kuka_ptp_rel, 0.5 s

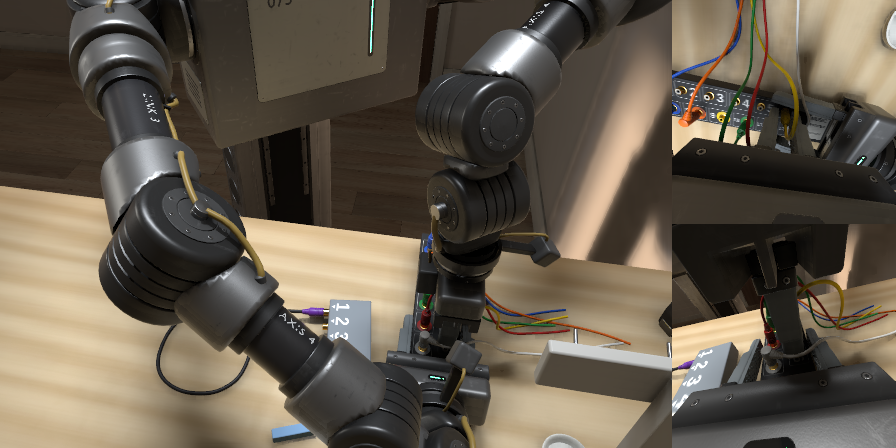R joints 84 10 -124 55 -13 92 -136, 499 -29 34, -77 60 -24, 61 79 1, 60. L joints 110 -7 -117 85 -63 22 55, 512 -24 48, 0 0 -100, 79 -61 0, 17. Torso joints 600. Base. Camera 798 -320 586, -65 33 -68, 45 89 0

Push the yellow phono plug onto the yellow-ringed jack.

R: PTP_REL {A1 0.07, A2 0.06, A3 0.03, A4 0.22, A5 -0.04, A6 -0.16, A7 0.00}
R: GRIP(49.8)
L: PTP_REL {A1 0.42, A2 0.12, A3 0.34, A4 0.34, A5 -0.24, A6 0.15, A7 0.24}
L: GRIP(0.0)
